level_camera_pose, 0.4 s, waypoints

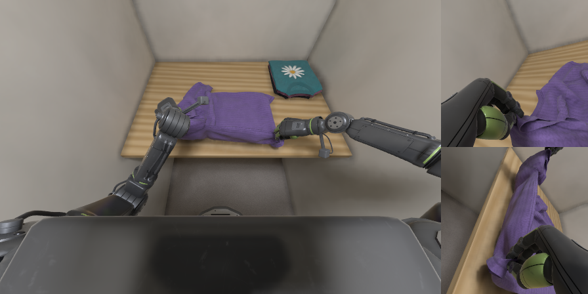R 271 549 364, 1 96 28, -97 -6 25, 0, tips 17 48 121, 23 60 126, 3 54 123, -12 51 122, -27 53 109. L -169 444 401, 0 93 37, 59 30 -75, 0, tips 11 -56 117, 23 -54 124, 2 -61 127, -12 -52 121, -28 -53 109. Base. Head 0 60. Camera 647, 0 87 50, 100 0 0
R568637341501596528403494525000t500500500i500500500m500500500r500500500l500500500 L458611350500593537559530425000t500500500i500500500m500500500r500500500l500500500 B500500500 E500500

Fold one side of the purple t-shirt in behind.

R568637346501597524403496522000t504533478i497473487m501492496 L457612361499593538563530429000t509478485i497520489m503517491 E499500
